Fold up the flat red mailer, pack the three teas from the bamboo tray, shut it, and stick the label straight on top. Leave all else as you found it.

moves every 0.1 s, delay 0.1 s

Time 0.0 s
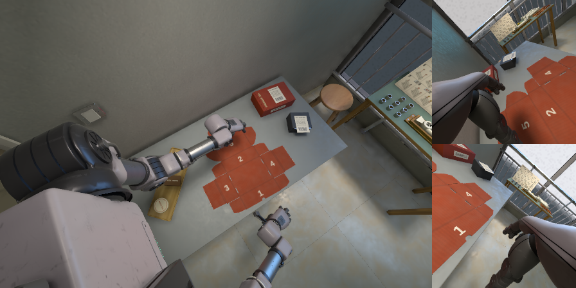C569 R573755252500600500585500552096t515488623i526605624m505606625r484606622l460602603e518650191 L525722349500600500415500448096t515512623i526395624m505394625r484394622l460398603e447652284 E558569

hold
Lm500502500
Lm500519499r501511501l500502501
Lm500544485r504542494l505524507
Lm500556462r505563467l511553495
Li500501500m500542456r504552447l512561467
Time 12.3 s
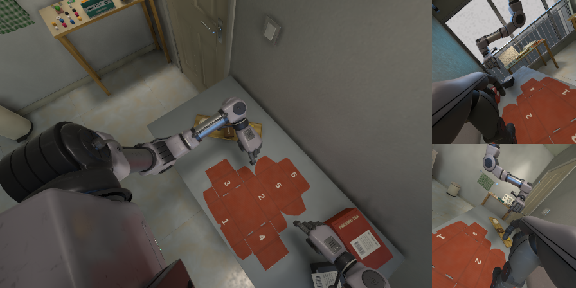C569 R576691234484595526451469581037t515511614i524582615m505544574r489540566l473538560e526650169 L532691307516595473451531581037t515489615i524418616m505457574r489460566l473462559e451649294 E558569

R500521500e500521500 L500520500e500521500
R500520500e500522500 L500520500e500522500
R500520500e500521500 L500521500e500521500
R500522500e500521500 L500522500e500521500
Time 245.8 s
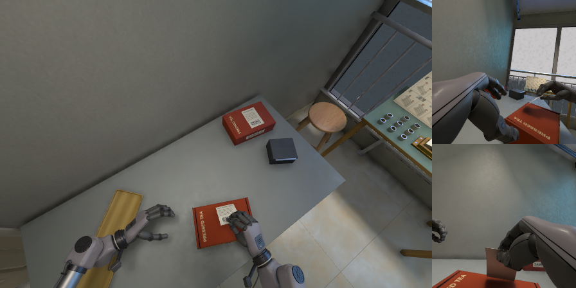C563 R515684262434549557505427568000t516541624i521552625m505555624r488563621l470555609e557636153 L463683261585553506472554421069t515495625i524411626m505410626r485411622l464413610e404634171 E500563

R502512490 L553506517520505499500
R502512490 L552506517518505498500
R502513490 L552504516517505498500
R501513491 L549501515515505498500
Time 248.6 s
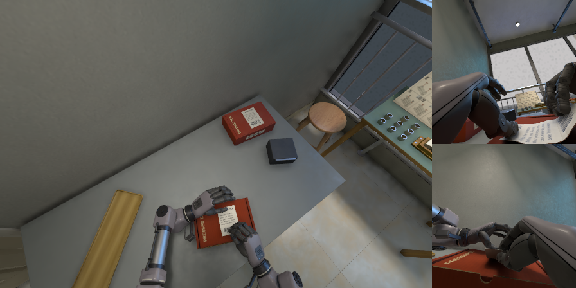C563 R516697255434549557505427568000t516540624i521552625m505555625r488563621l470555609e561638155 L512695280588544516468582453059t519485625i524411626m505410626r485411622l464413610e454651197 E500563

Rm500499500 Lt494516499
Rt501505498i500495498 Lt494518499
Rm500498500 Lt493520498
Rt500503499i500497499m500499500 Lt492522498
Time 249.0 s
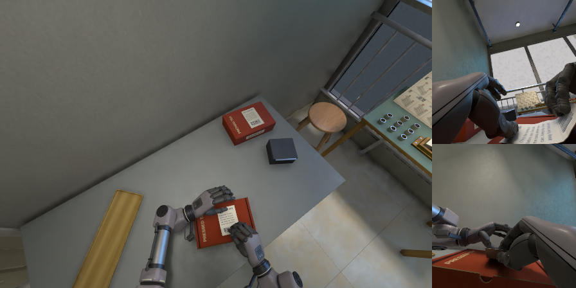C563 R516697255434549557505427568000t516540624i521552625m505555625r488563621l470555609e561638155 L513694281589544516468582453061t518487625i524411626m505410626r485411622l464413610e454651197 E500563

Rt500501500i500500499m500500499 L501506499t492523497
Rt500499500i500501500m500501500r500501500l500501500 L501507498t491524497
Ri500501500m500502500 L501508498t490525496
Rt500498500i500501500m500502500r500502500l500502500 Lt489527495
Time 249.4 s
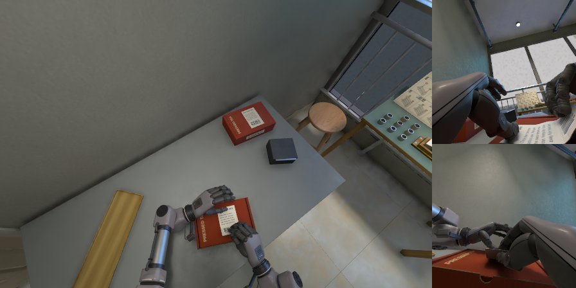C563 R516697255434549557505427568000t516540624i521553625m505556625r488563621l470556609e561638155 L512694281589544516468582452061t518487625i524411626m505410626r485411622l463413610e454651197 E500563

Ri500502500m500502500r500502500l500502500 Lt489529494
Rt500495500i500505500m500504500r500505500l499504500 Lt488530494
R500500498t500495500m500503500r500503500l499504500 Lt488527494
R500500497t501495500r500501500 Lt488525495
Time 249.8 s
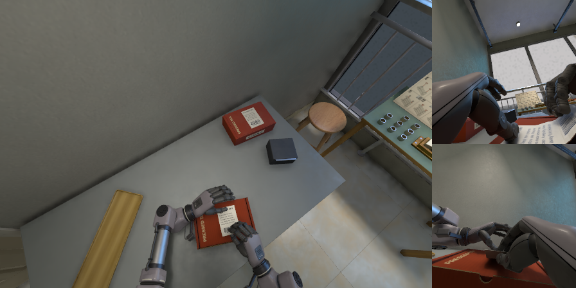C563 R516697255434549557505427568007t515536624i521557625m505560625r487567621l469559609e561638155 L513694281589544515468582452062t518488625i524411626m505410626r485411622l463413610e454651197 E500563

R501500495t501496500r500498500 Lt488522495
R501500494r500497500 Lt488520496
R501500492r500497500 Lt488517496
R502499492r500497500
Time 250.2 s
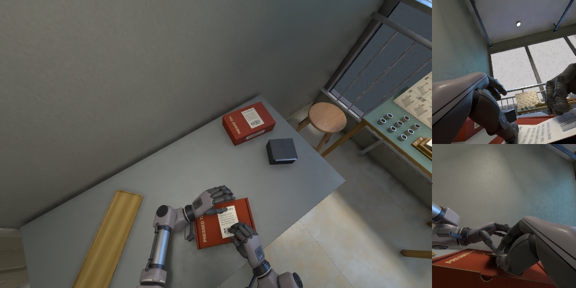C563 R516698254434549557505427568010t514533624i521558625m505560625r488565621l469561609e561637155 L513694281589544515468581452062t518488624i524411626m505410626r485411622l463412610e454651196 E500563

R502499491t503499501 L501507498t487517496
R503499489t503500501r500497500
R503499486t504500500 Lt486516497
R504499484t502501500i500501500r500498500 Lt486516497
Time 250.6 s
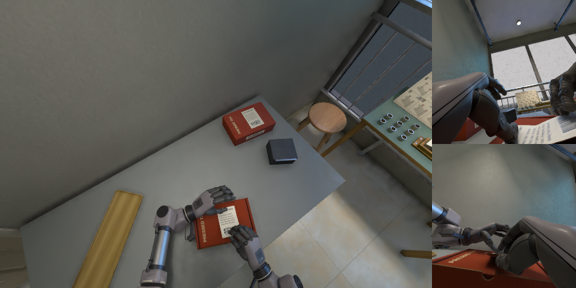C563 R513700254434549557505427568011t517533624i521558625m505560625r488561621l469561609e558638156 L509696284588545516468581451062t516488623i524411626m505410626r485411622l463412610e450653200 E500563

R503499486t499500500i500502500l500501500
R503499485t498500500
R503499481i500502500l500501500
R503499483r500501500l500501500 Lt489518497
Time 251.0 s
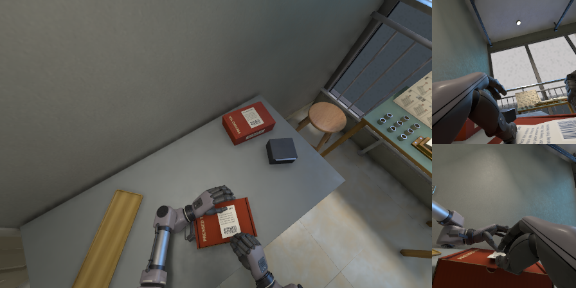C563 R518697244434549557505427568011t516533624i522560625m505560625r488561621l469562609e564633149 L513694280588545515467581451061t515487623i524411626m505410626r485411622l463412610e454651196 E500563

R502499490
Rt499499500
Lt490518497
hold
R501499504500499499500
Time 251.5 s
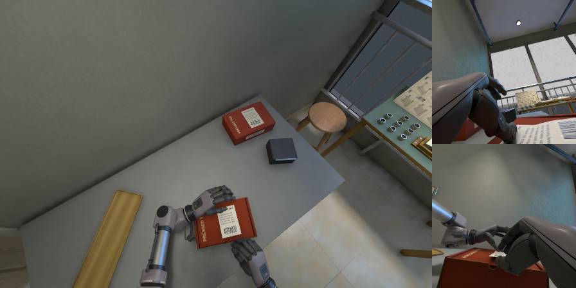C563 R519696241434549557505427568013t515533624i522561625m505560625r488562621l469562609e565632148 L513694280588545515467581451061t515487624i524411626m505410626r485411622l463412610e454651196 E500563

R502496511500496496500
R503492521500493494500
R504490531500492492500
R503492537500493493500 Lt491518497
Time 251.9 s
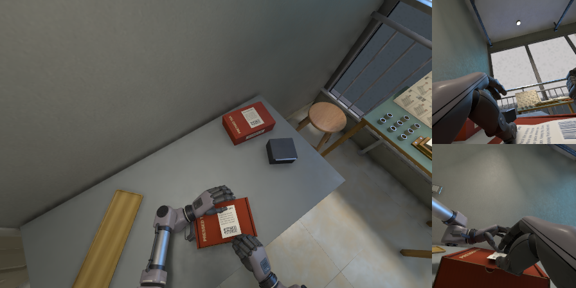C563 R520695247433553552495427568013t515532624i522561625m505560625r488562621l469562609e567634150 L513694280588545516468581451061t516487624i524411626m505410626r485411622l463412610e454651196 E500563

R499496539500495495500
R495500539
R493502538
R493504536
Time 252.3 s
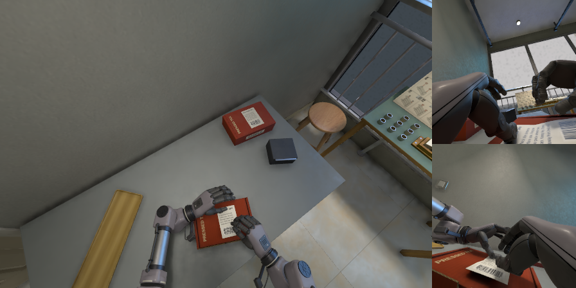C563 R519693263433557548487428568013t515532624i522561625m505560625r488562621l469562609e564641160 L513694281588545516467581451061t516487623i524411626m505410626r485411622l463412610e454651196 E500563

R494505531
R496507521
R498510511
R500512504
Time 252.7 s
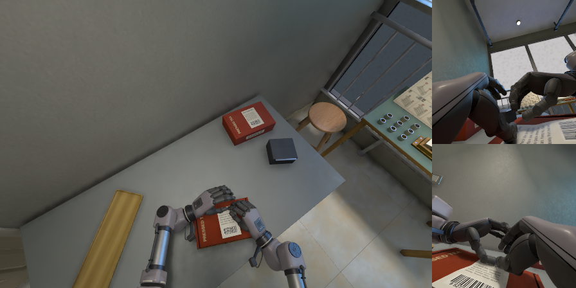C563 R517696275433557548487428568013t515532624i522561625m505560625r488562621l469562609e561645169 L513694281588545516467581451061t516487623i524411626m505410626r485411622l463412610e454651196 E500563

R500512501
R501510498
R501507493
R502504488t498493502
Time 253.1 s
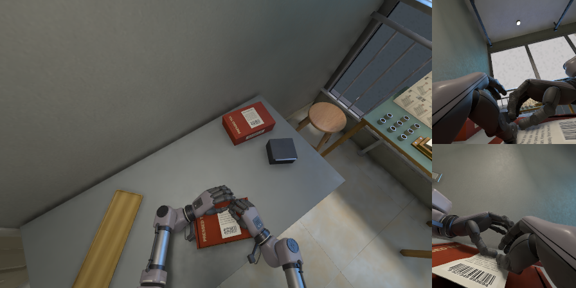C563 R517700275433557548487428568006t517539622i522561625m505560625r488562621l469562609e561646171 L513694281588545516467581451061t516487623i524411626m505410626r485411622l463412610e454651196 E500563

R503503484t498491503i500500501
R503502483t498489503
R503502483t497487503
R503502483t497486503
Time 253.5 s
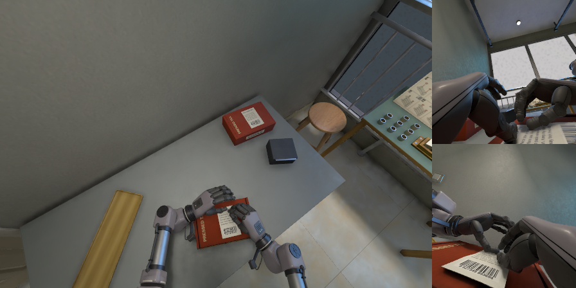C563 R518700270434557548487427568005t516540623i522561626m505560625r488562621l469562609e563644166 L513694281588545516467581451061t517487623i524411626m505410626r485411622l463412610e454651196 E500563

R503503483t497484503
R503503482t497483503
R503503483t497482504
R503503483t497482503
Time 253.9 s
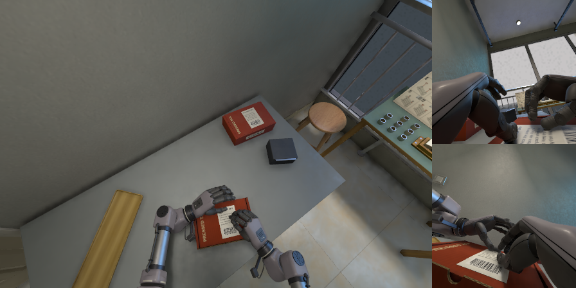C563 R519700264434557549487427567008t516538623i522561626m505560625r488562621l469562609e565642162 L513694281588545516467581451061t517487623i524411626m505410626r485411622l463412610e454651196 E500563

R503504482t497481503
R503504482t497481503
R503504484t497480503
R502504487t496479503
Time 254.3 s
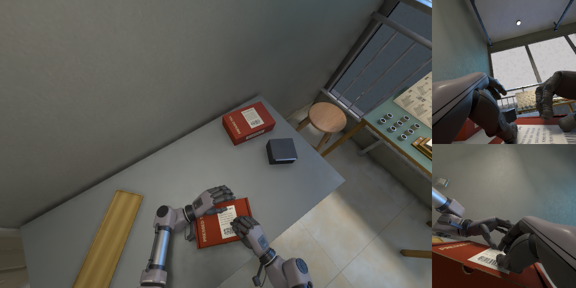C563 R520700258434557549487427568009t516537624i522561626m505560625r488562621l469562609e567639159 L513694281588545516467581451061t517487623i524411626m505410626r485411622l463412610e454651196 E500563

R501504491t496479503 Lt489517497
Rt496478503
hold
Rt496477502
hold
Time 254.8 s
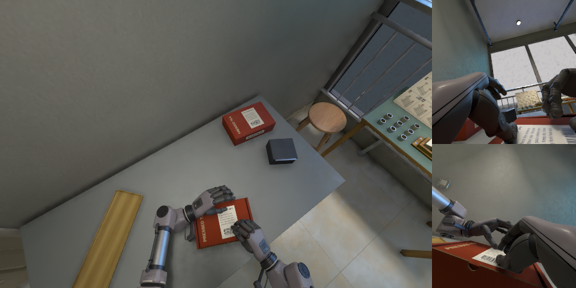C563 R520699256433556549487427567010t516535624i522561626m505560625r488562621l469562609e567639158 L513694281588545516467581451061t517487623i524411626m505410626r485411622l463412610e454651196 E500563

Rt496476502
R501501496t496473502i500503500m500503501r500502500l499503500 L500504498
R501495496t496468501i501506499m500507500r499506500l499506500 L500497498
R502488496498500500500t496465500i501510500m500510501r499509500l498508500 L497490497501500499500
R503482496498499500500t496465498i501511500m500511500r499510500l498510500 L490483496499499500500t492514497
R508482495496498501500t497470496i501511500m500511500r499511500l498511500 L479484493497498501500t497509498
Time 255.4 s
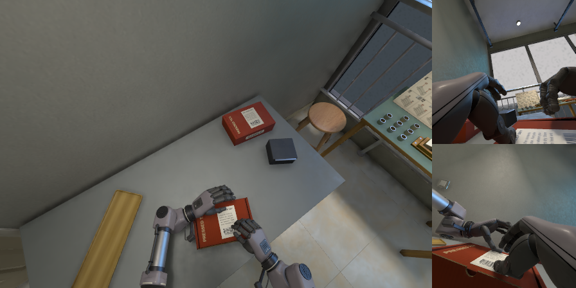C563 R521695256433557548487428568038t514515625i522568625m505568626r487569621l467569609e569636154 L512691280588545516468581451073t508499622i524411626m505410626r485411622l463412610e454651192 E500563

R516486494494498503500t499480496i501511500m500511500r499511500l498511500 L465489490493497501500t505498502
R521490494492497504500t501489497i501511500m500511500r499511500l498511500 L454495488490496501500t508492504
R523493495491496504500t502503501i501511500m500511500r499511500l498510500 L450497486489495501500t508491504
R524495495491496504500t502510503i501509500m500509500r499509500 L448496485488495502500t505495502
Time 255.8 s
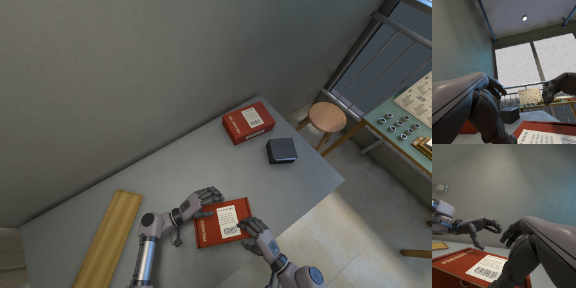C563 R528690253429559539487435575077t513489621i524582625m505582626r486582621l464583609e581632153 L496687276586549515469574440073t512499623i524411626m505410626r485411622l463412610e440649182 E500563

R525496495490497505500t502513503 L449496484488495502500
R525497496489497505500t501510502l500501500 L449495484487495501500
R525496497489496504500t501506500l500501500 L450495483486496500500
R527494498487496504500 L448494483485496501500
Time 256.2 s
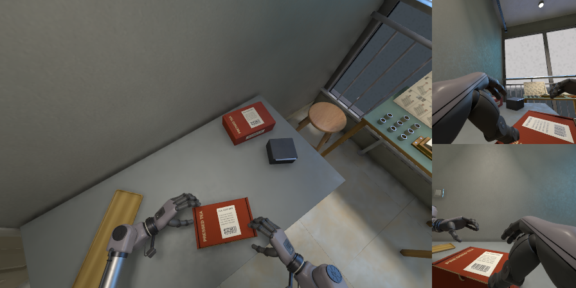C563 R538688251423559526487446583071t515503625i524589625m505589626r485589621l463589609e598626157 L474685269584553511472560426070t515496625i524411626m505410626r485411622l463412610e416641173 E500563

R529492499485497505500 L449493482484496501500
R530490500484497505500 L451493481483495500500
R531489501482497505500 L454493480480495499500
R529489502481497505500 L459493482479496498500
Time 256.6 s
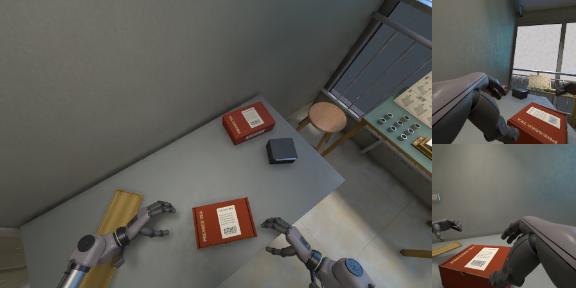C563 R552683250418557506485468594069t515505624i524589625m505589626r485589621l463589609e617615165 L450681259583555501478536409070t515496625i524411626m505410626r485411622l463412610e389622171 E500563

R523491503484497504500 L470493487482498498500
R516493503488498502500 L481495491487499499500
R507497502 L493498496
hold
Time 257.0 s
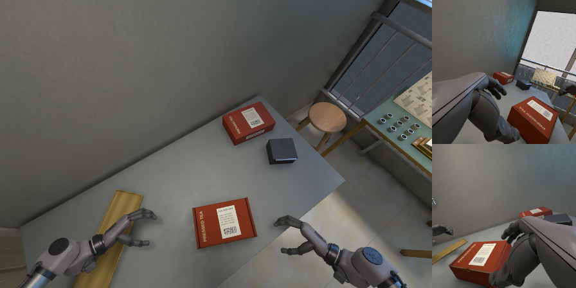C563 R559680250416554494483485597069t515505624i524589625m505589626r485589621l463589609e626607172 L442679255584554493480519404070t515496625i524411626m505410626r485411622l463412610e377610175 E500563

L500501499500500500500
hold
hold
hold
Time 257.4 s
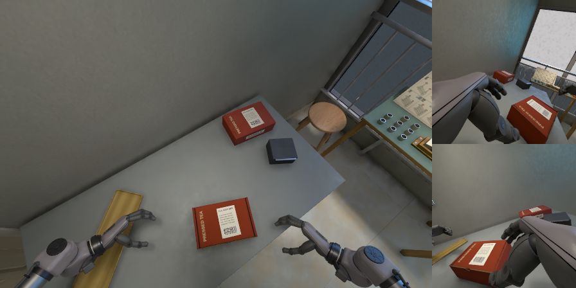C563 R559680250416554494483484597069t515505624i524589625m505589626r485589621l463589609e626608172 L441679255584553493480518404070t515496625i524411626m505410626r485411622l463412610e377610174 E500563

hold
hold
hold
hold
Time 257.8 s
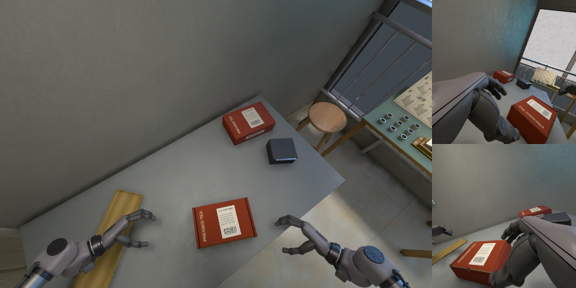C563 R559680250416554494483484597069t515505624i524589625m505589626r485589621l463589609e626608172 L441679255584553493480518404070t515496625i524411626m505410626r485411622l463412610e377610174 E500563

hold
hold
hold
hold
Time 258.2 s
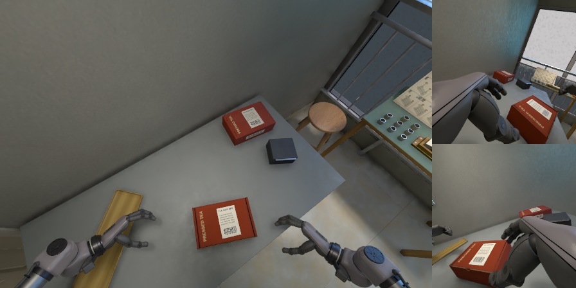C563 R559680250416554494483484597069t515505624i524589625m505589626r485589621l463589609e626608172 L442679255584553493480518404070t515496625i524411626m505410626r485411622l463412610e377610174 E500563

done
